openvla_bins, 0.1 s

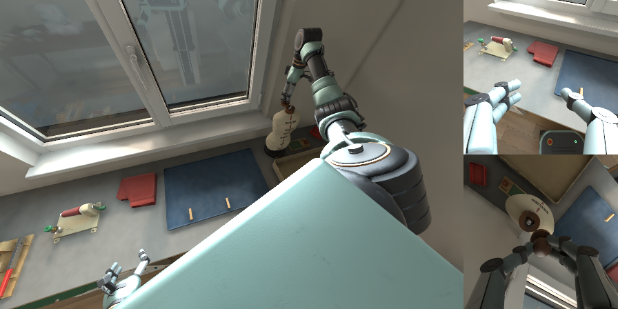R 268 -275 753, -2 57 82, -54 69 -49, 18, tips 0 -18 145, 12 17 146, -12 18 146. L -342 356 524, -42 -19 89, 84 -46 30, 63, tips 0 41 145, 12 -39 146, -12 -40 146. Base. Head -35 56. Camera 905, 0 -56 -83

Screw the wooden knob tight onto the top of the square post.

130 125 129 128 124 122 7 128 128 128 128 128 128 128 128 128 128 128 128 128 128 128 128 128 128 128 128 128 128 128 128 128 128 128 128 128 128
